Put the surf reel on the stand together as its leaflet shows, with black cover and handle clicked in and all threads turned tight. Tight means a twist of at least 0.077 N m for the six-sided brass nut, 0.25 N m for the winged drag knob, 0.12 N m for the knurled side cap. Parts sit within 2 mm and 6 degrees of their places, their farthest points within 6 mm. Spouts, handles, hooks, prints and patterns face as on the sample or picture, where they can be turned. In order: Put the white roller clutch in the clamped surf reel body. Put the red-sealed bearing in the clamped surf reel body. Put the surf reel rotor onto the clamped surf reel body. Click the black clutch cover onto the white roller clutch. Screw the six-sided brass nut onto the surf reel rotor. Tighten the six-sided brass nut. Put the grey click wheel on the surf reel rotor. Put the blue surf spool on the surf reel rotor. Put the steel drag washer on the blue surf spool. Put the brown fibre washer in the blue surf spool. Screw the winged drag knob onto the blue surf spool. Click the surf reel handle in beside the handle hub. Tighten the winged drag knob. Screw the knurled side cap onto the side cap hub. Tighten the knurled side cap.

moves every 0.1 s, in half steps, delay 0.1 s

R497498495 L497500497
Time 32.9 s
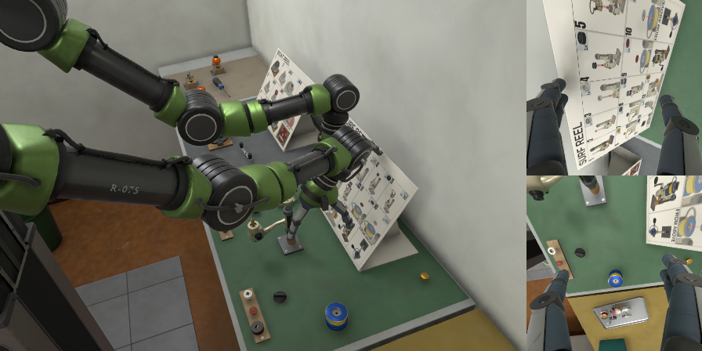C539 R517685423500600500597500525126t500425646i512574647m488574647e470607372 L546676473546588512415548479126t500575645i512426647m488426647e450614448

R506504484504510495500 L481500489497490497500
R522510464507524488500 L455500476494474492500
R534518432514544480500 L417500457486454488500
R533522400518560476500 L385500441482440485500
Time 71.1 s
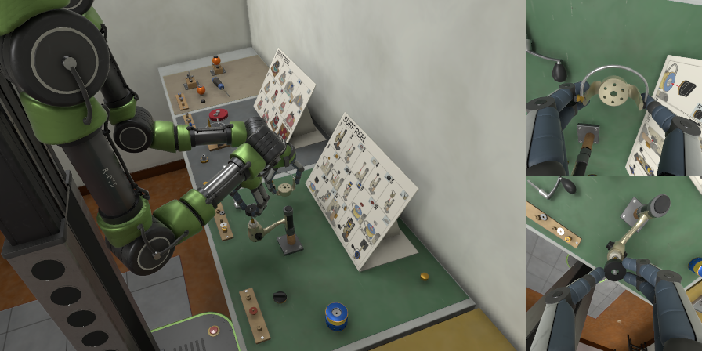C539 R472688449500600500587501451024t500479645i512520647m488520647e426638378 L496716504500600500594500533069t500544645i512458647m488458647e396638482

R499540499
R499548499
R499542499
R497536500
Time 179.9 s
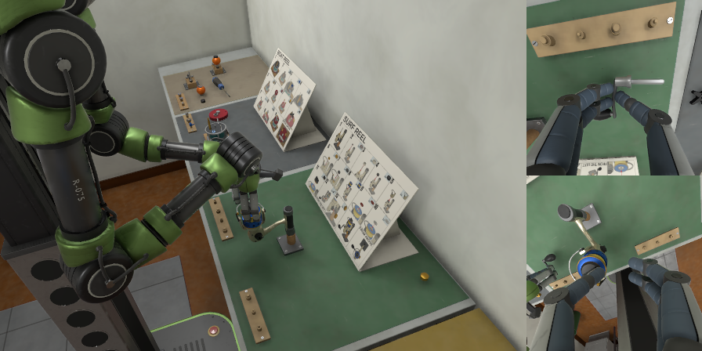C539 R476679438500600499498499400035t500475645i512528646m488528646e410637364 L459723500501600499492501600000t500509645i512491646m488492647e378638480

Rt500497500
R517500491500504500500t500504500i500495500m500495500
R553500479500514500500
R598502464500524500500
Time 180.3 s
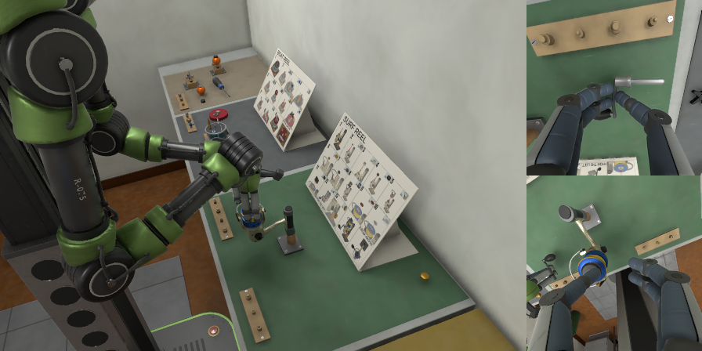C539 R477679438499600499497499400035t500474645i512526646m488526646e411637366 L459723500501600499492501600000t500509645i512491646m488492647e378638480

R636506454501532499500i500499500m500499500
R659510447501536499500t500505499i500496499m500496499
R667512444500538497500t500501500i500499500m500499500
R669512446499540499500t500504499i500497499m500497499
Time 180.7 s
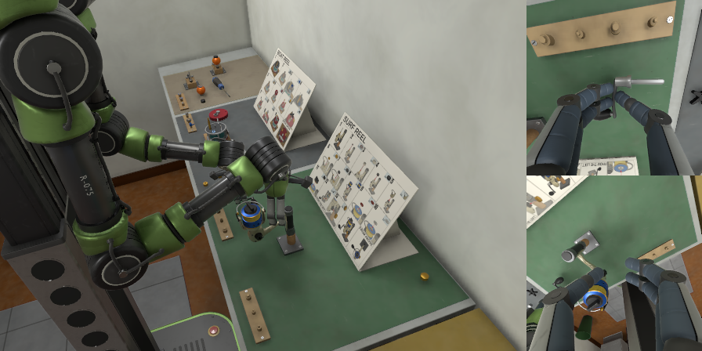C539 R500680430499600500479500402027t500478645i512522646m488522646e422638375 L459723500501600499492501600000t500509645i512491646m488492647e378638480

R669510449499540499500t500498501i500500501m500500501
R667510453499540499500
R666512457500540497500m500501501
R663512463500540497500t500499500
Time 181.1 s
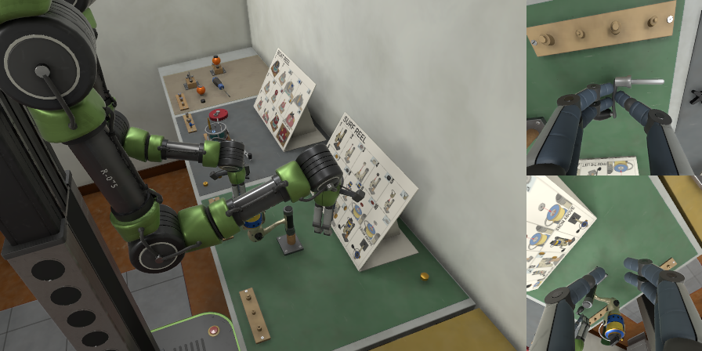C539 R529682422498600500457499410027t500477646i512522647m488522647e441637381 L459723500501600499492501600000t500509645i512491646m488492647e378638480

R661512469500540497500
R659510476500540497500
R658510483500540497500
R653510491500540497500
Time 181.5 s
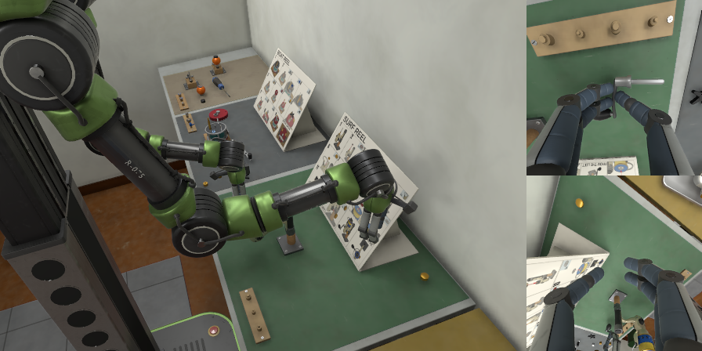C539 R556684417499600500437499422028t500477645i512522647m488522647e463629384 L459723500501600499492501600000t500509645i512491646m488492647e378638480

R644510497499540496500
R622508506499538496500
R592506517500532497500
R558502520500524497500
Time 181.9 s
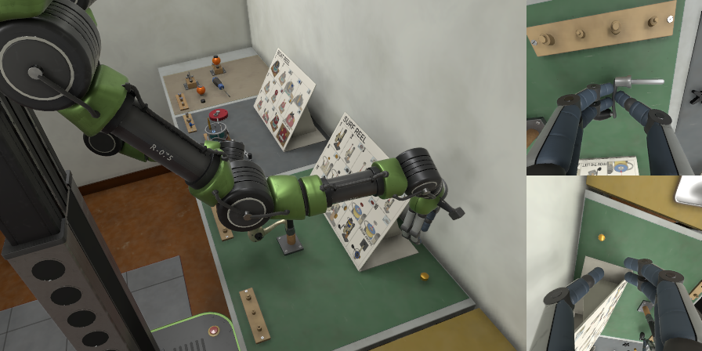C539 R580686416499600500421499438028t500477645i512522647m488522647e483616388 L459723500501600499492501600000t500509645i512491646m488492647e378638480

R527500515
hold
hold
hold
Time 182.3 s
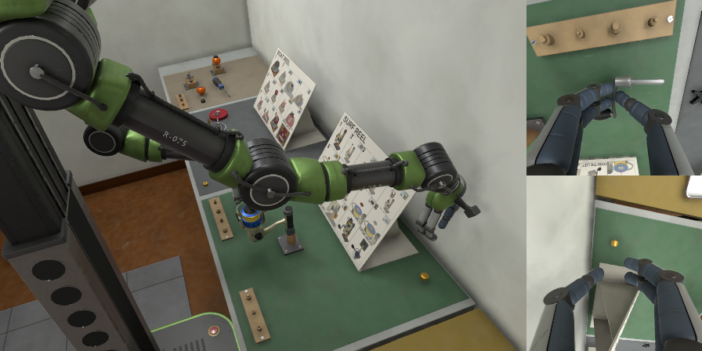C539 R586687418500600500417500445028t500477645i512522647m488522647e487612390 L459723500501600499492501600000t500509645i512491646m488492647e378638480

hold
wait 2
R494496500
R492496500
hold
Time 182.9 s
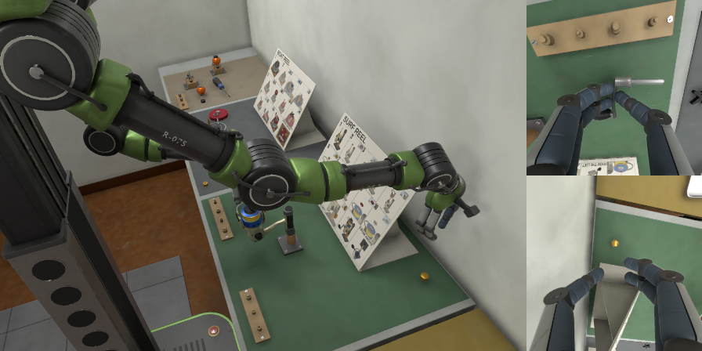C539 R586687418500600500417500445028t500477645i512522647m488522647e487612390 L459724500501600499492501600000t500509645i512491646m488492647e378638480

hold
hold
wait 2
R496502499
R496508499e517492505 L497498500e508512500
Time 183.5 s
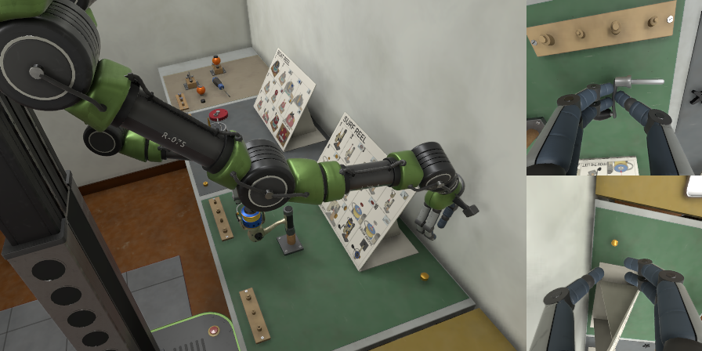C539 R586687419500600500417500445028t500477645i512522647m488522647e486613390 L459723500501600499492501600000t500509645i512491646m488492647e378638480

R496516499e517502505 Le506520500
R494522500e517512505 Le503528500
R494528500e517516505 L499498499e503534500
R494534500e517520505 Le503538500
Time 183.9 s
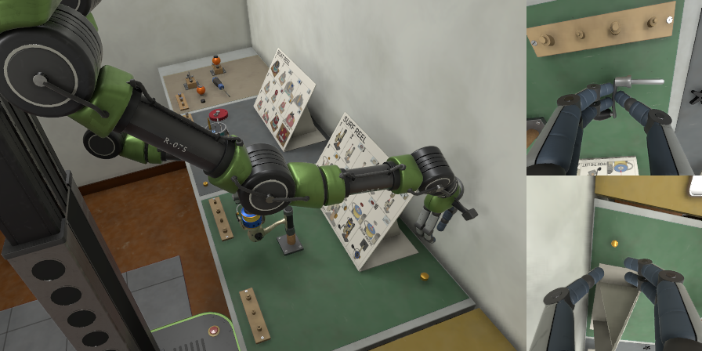C539 R586690419500600500417500445028t500477645i512522647m488522647e486617390 L459723500501600499492501600000t500509645i512491646m488492647e376641480

R496540499e517526505 Le503544500
R496544499e517530505 Le501548499
R496546499e517534505 Le501550499
R496550499e517534505 Le503552500
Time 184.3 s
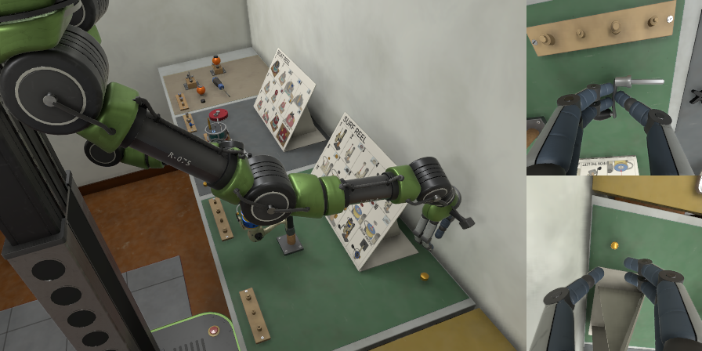C539 R586698419500600500417500445028t500477645i512522647m488522647e487624390 L459723500501600499492501600000t500509645i512491646m488492647e374649480

R496552499e517534505 Le504552499
R496554499e517534505 Le506552500
R496554499e517534505 Le507552498
R496554499e517534505 Le508554500
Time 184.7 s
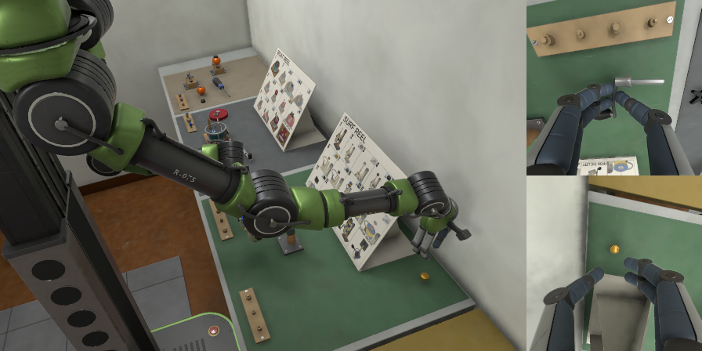C539 R586707419500600500417500445028t500477645i512522647m488522647e487632390 L459723500501600499492501600000t500509645i512491646m488492647e373657480

R494552500e517536505 Le508554500
R494548500e516536504 Le510554498
R494546500e514536505 Le511554500
R496542499e513538504 Le513554498
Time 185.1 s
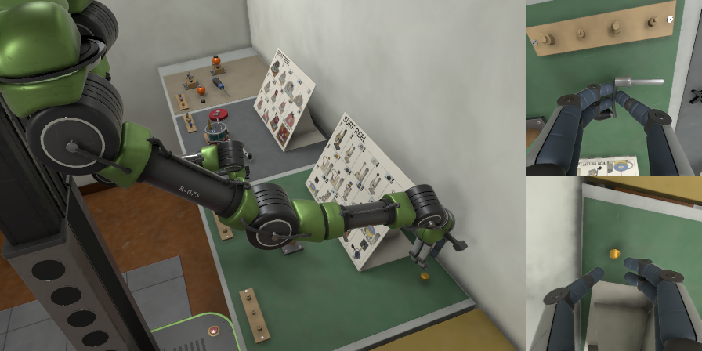C539 R586716419500600500417500445028t500477645i512522647m488522647e487641390 L459723500501600499492501600000t500509645i512491646m488492647e372666480

R496538499e513532504 Le514550500
R496530499e514524503 L497502500e514542500
R496524499e516514504 Le514532500
R496518499e516506504
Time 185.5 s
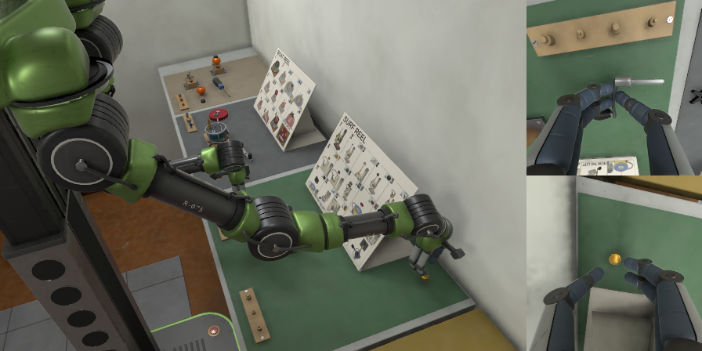C539 R586722419500600500417500445028t500477645i512522647m488522647e487648390 L459723500501600499492501600000t500509645i512491646m488492647e373673480

R496512499e516498504
hold
hold
hold
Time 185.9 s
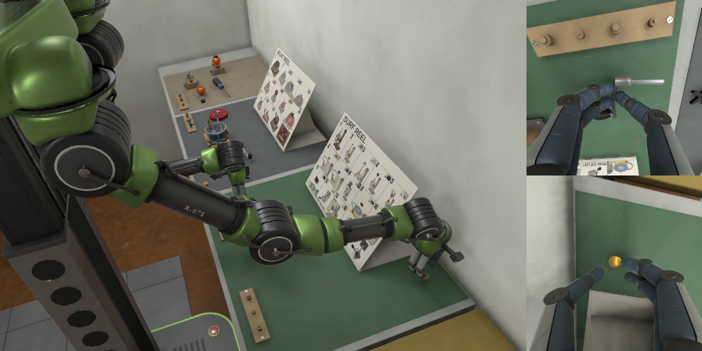C539 R586724419500600500417500445028t500477645i512522647m488522647e487650390 L459723500501600499492501600000t500509645i512491646m488492647e373675480

R497508497
R499518496
R499530496
R499536499500502500500
R496530499
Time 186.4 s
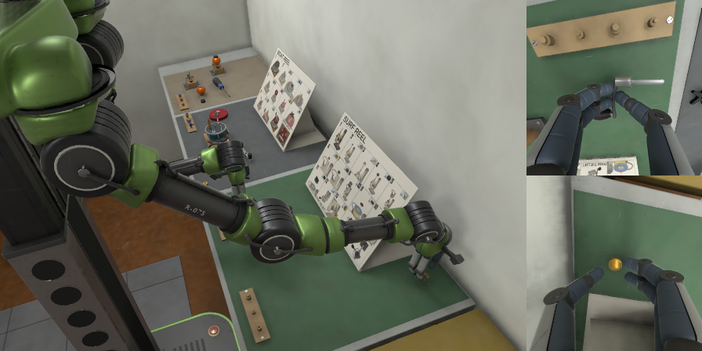C539 R586727418500600500417500445028t500477645i512522647m488522647e489648390 L459723500501600499492501600000t500509645i512491646m488492647e373675480

R496520499
R493510499
hold
R493498499
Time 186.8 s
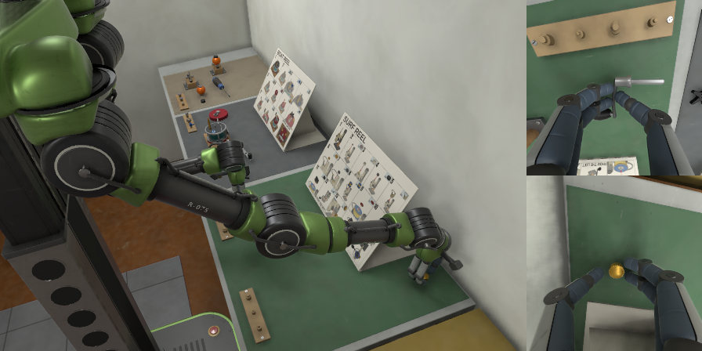C539 R586731418500600500416500446028t500477645i512522647m488522647e491646390 L459723500501600499492501600000t500509645i512491646m488492647e373675480

hold
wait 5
Rt500505500i500494500m500495500
R494498497
Rt500505500i500494500m500494500
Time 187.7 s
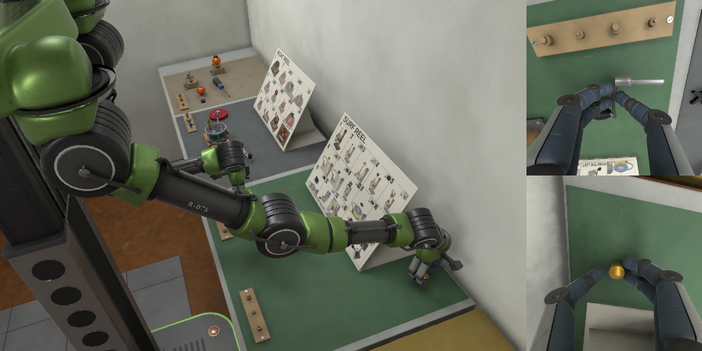C539 R586731418500600500416500445021t500480645i512518647m488519647e491646390 L459723500501600499492501600000t500509645i512491646m488492647e373675480

Rt500505500i500494500m500494500
Rt500505500i500494500m500494500
Rt500501500i500494500m500494500
Rt500502499i500497499m500498499
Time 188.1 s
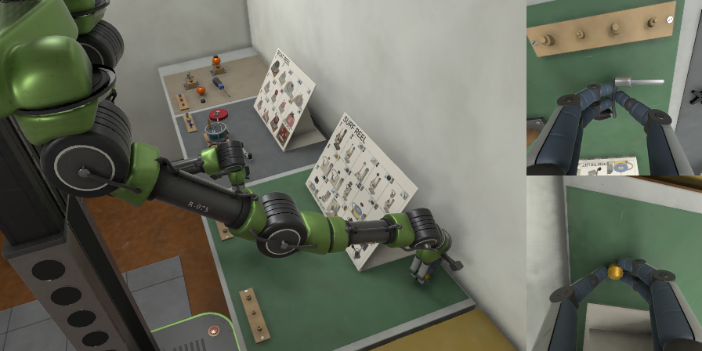C539 R587731418500600500416500445014t500483646i512514648m488514648e491646390 L459723500501600499492501600000t500509645i512491646m488492647e373675480

Rt500506497i500496497m500496497
Rt500510496i500494497m500494497
hold
hold
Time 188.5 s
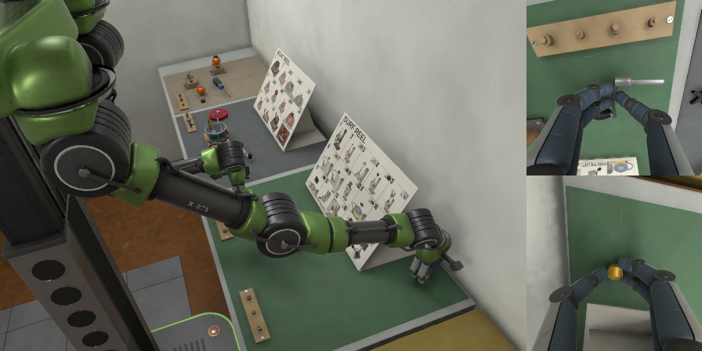C539 R587732418500600500416500445013t500484645i512513647m488514647e491646390 L459723500501600499492501600000t500509645i512491646m488492647e373675480

R493486499
R493476499
R493464499
R494460500
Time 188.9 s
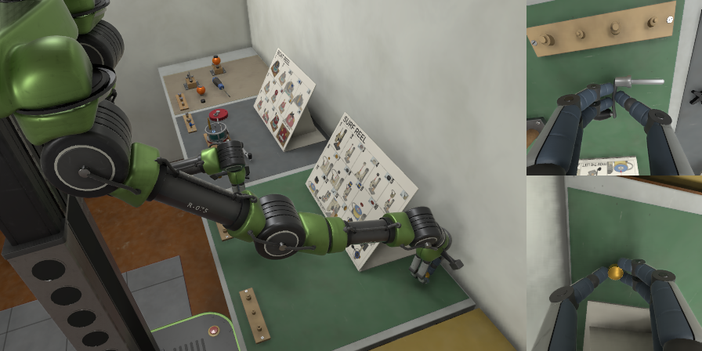C539 R586730418500600500416500445013t500484645i512513647m488514647e490647390 L459723500501600499492501600000t500509645i512491646m488492647e373675480

R494464500
R494474500
hold
hold
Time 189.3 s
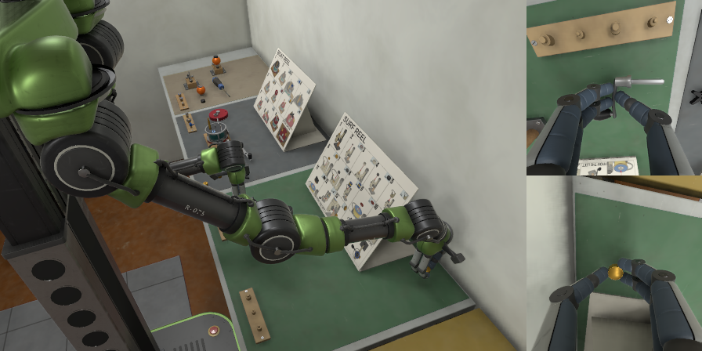C539 R586724418500600500416500445013t500484645i512513647m488514647e487649390 L459723500501600499492501600000t500509645i512491646m488492647e373675480

hold
R496498499
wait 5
R497494500
R497486500e516472504 L499502499e511490500
R496478499e516462504 Le511482500
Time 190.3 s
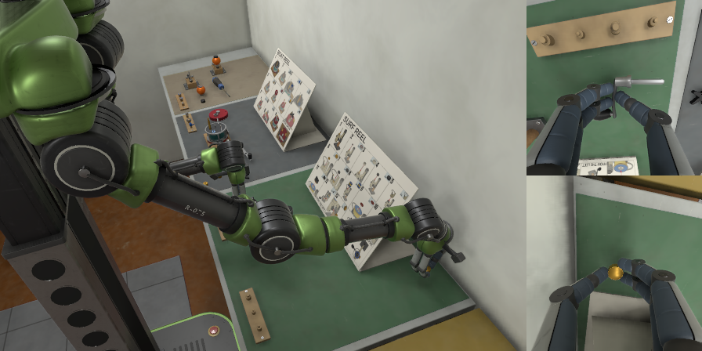C539 R586724418500600500416500445013t500484645i512513647m488514647e487649390 L459723500501600499492501600000t500509645i512491646m488492647e373675480

R496470499e516454504 Le511472500
R496466499e516450504 Le511468500
R496460499e516444504 Le511462500
R496454499e516438504 Le511458500
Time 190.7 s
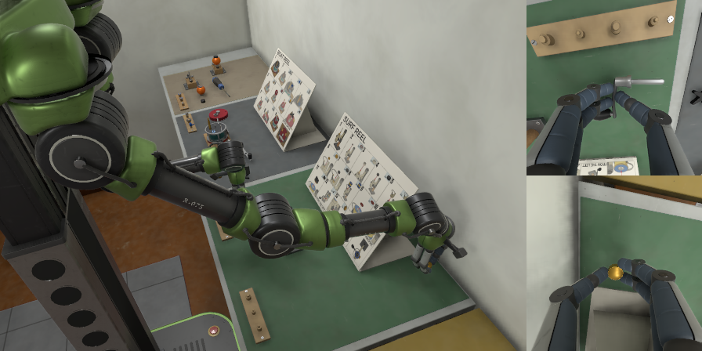C539 R586718418500600500416500445013t500484645i512513647m488514647e488644390 L459724500500600499492501600000t500509645i512491646m488492647e373669480

R496450499e516434504 Le513452498
R496448499e516432504 Le514450500
R494446500e516432504 Le516450498
R494444500e514432505 Le517450500
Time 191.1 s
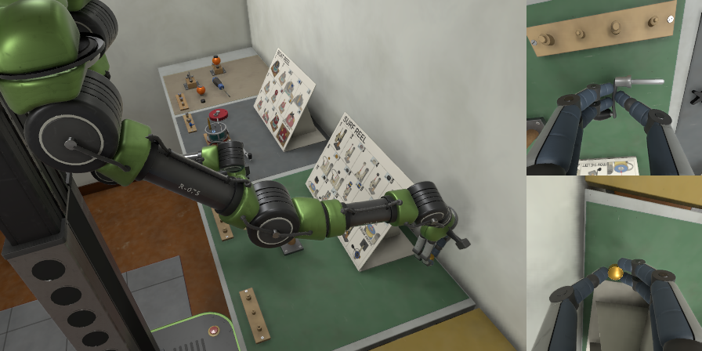C539 R587710418500600500416500445013t500484645i512513647m488514647e488635390 L459724500500600499492501600000t500509645i512491646m488492647e373660480

R494444500e514432505 Le518450498
R496444499e516432504 Le520450500
R496446499e516430504 Lm500506498e520450500
R496450499e517430505 Le523452500
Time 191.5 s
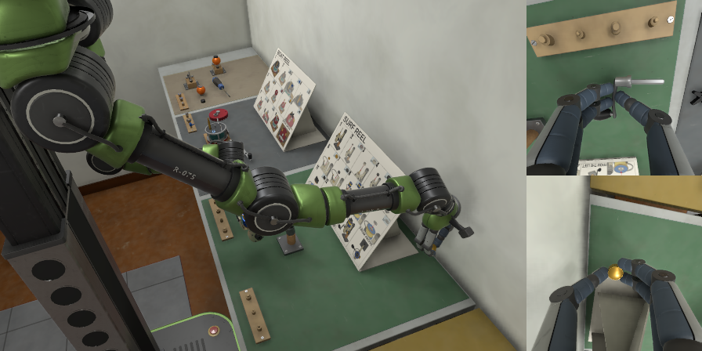C539 R586700418500600500416500445013t500484645i512513647m488514647e487626390 L459724500500600499492501600001t500509645i512491646m488491647e374652480

R496454499e517434505 Le523456500
R496458499e517442505 L497498500e523462500
R496464499e516450504 Le520468500
R494470500e516456504 Le520476500
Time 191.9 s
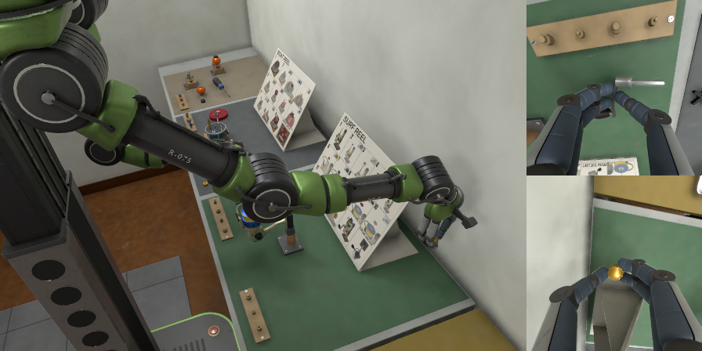C539 R587693418500600500416500445013t500484645i512513647m488514647e487619390 L459724500500600499492501600001t500509645i512491646m488491647e376645480

R494478500e516464504
Re516472504
hold
R496496499
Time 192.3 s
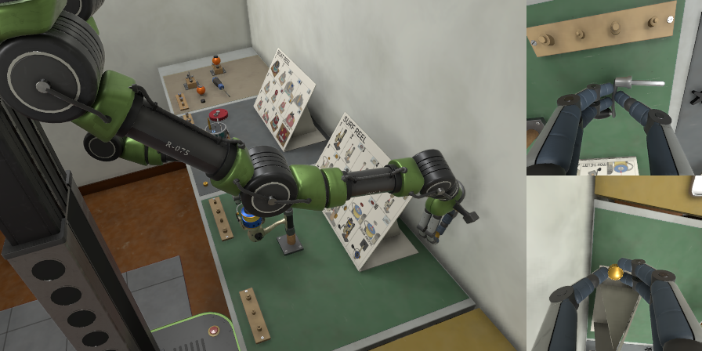C539 R586691418500600500416500445013t500484645i512513647m488514647e487616390 L459724500501600499492501600001t500509645i512491646m488491647e376642480

hold
Lm500508497
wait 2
R481500493496488487500 L498486493513524501500
R467502485488474475500 L500474489527548504500
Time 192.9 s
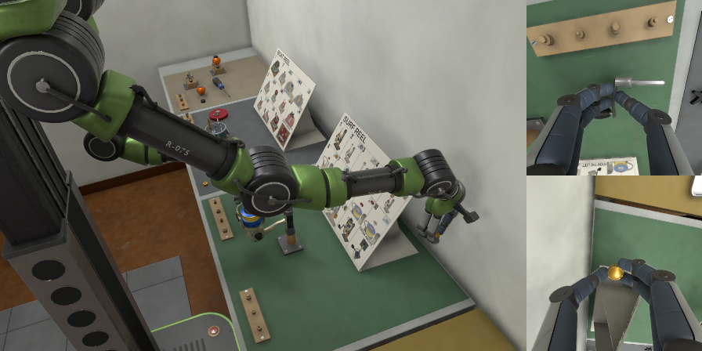C539 R587691418500600500416500445013t500484645i512513647m488514647e487617390 L459724500501600500492500600000t500509645i512491646m488491647e376642480

R444506477479456464500 L500464483538566506500
R432504473471444458500 L498464482541570506500
R422508472465434458500 L498468479543570508500
R422510475462432458500 L498474479544570509500
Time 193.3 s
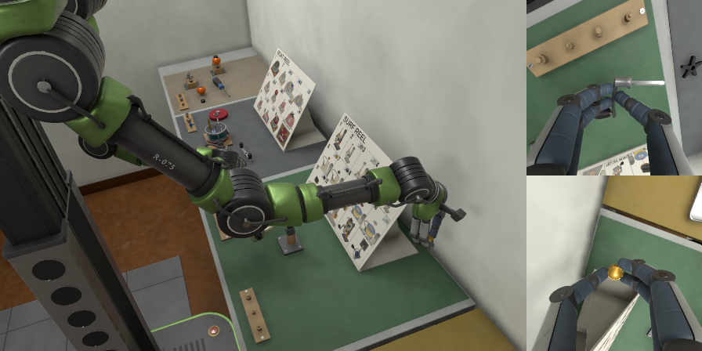C539 R579692414521597491434508426013t500484645i512513647m488514647e467632386 L459718498501598520528480594000t500509645i512491646m488491647e371641484

R423512476460430461500 L500478477544570512500
R423514479458430463500 L501482476546570513500
R422514480457430464500 L501484476547568512500
R422514483457430464500 L501486473548566513500
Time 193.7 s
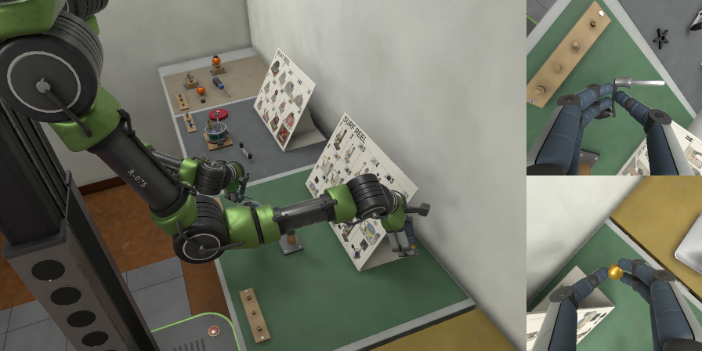C539 R568693411545588484465501406013t500484645i512513647m488514647e451638382 L460714495506591541560464571000t500509645i512491646m488491647e369640488

R422512486457430464500 L498490473550566512500
R421514490458428463500 L499494472551564513500
R422514494460428464500 L499498472553564512500
R422516497461428463500t500507498i500493497m500493497 L501500470553562512500
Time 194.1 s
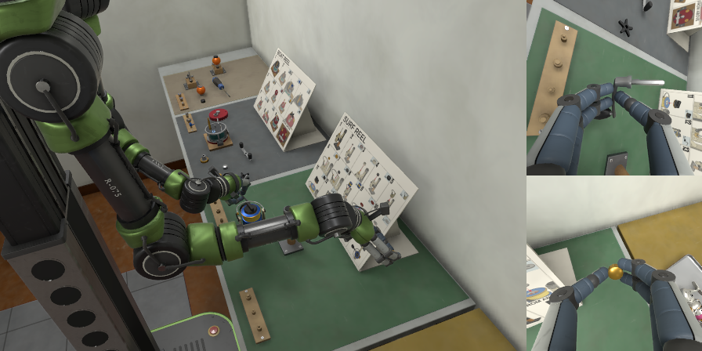C539 R554695408571570489508476403013t500484645i512513647m488514647e429643377 L460712491522574563585454525000t500509645i512491646m488491647e369640495

R422516500461428463500 L501502470554560510500
R419516503462426461500 L501504470557560510500
R419516506465426458500 L501506467558558509500
R418516510468426458500 L502510466561556509500
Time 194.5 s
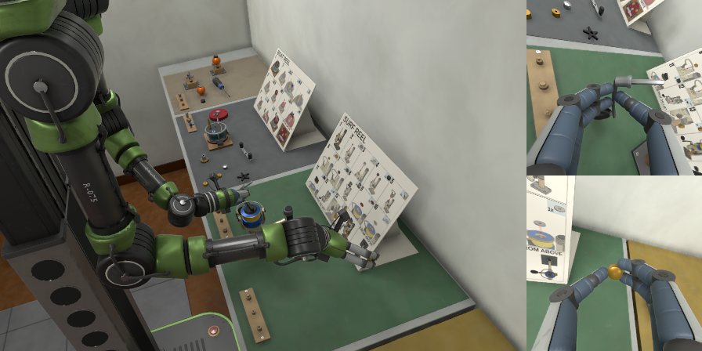C539 R541698409585552509538451421012t500484645i512513646m488514646e414642374 L462712487543554573589459478000t500509645i512491646m488491647e371639499

R417518514469426457500 L504514465562554507500
R418518519471426455500 L505516463562554507500
R418520521475426454500 L505520460564552506500
R420520523478428451500 L505522457567550506500
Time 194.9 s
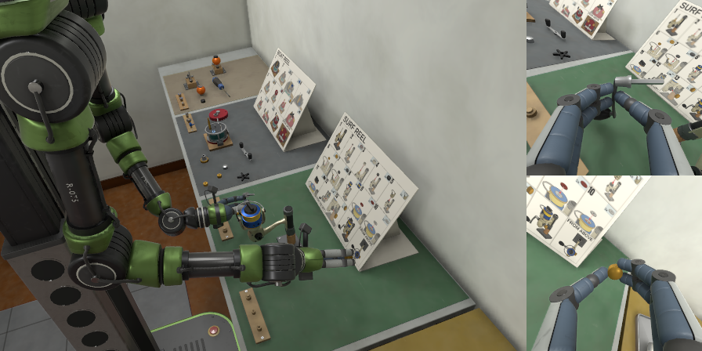C539 R529700411587536534550431447012t500484645i512513646m488514646e407641374 L463713482562532572579475444000t500509645i512491646m488491647e374640499

R418522524481428448500 L505528455568546504500
R418522527482428447500 L506528456565542504500
R420522528485430444500 L504522467547530503500
R423520531488430444500
